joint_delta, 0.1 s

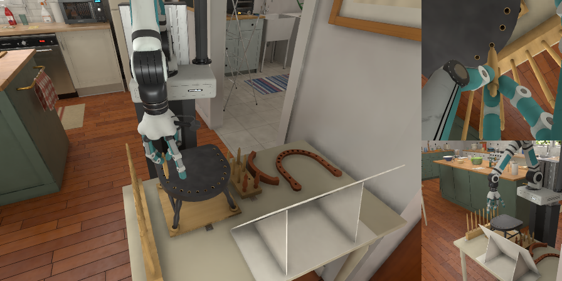R joints -1 15 125 0 40 78, 478 11 252, 0 0 -100, 23 -97 -1, 6, tips 0 -9 145, 89 -29 146, 7 10 146, -7 9 146, -89 -29 146. Torso joints 712. Base. Camera 996 66 662, -81 12 -58, 15 99 0

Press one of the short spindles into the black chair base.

R498500500497499504494t500517489i500500500m489486489r511487488l500500500
